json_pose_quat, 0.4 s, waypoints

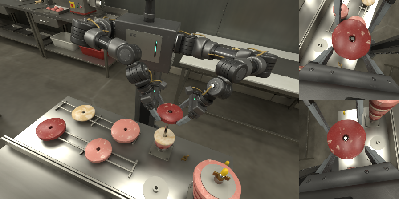R 491 208 306, -4 54 -84, 100 7 0, 93. L 484 303 305, 5 -53 -85, -100 -8 -1, 94. Base. Camera 1033 274 841, -73 -16 -66, -29 95 9
{"right": {"position": [0.491, 0.208, 0.306], "rotation": [0.206, -0.655, -0.701, -0.191], "gripper": 0.093}, "left": {"position": [0.484, 0.303, 0.305], "rotation": [0.185, 0.705, -0.653, 0.206], "gripper": 0.094}, "base": [0.000, 0.000, 0.000]}

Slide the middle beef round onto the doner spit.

{"right": {"position": [0.490, 0.212, 0.207], "rotation": [0.210, -0.652, -0.703, -0.195], "gripper": 0.092}, "left": {"position": [0.484, 0.300, 0.207], "rotation": [0.189, 0.703, -0.653, 0.208], "gripper": 0.092}}
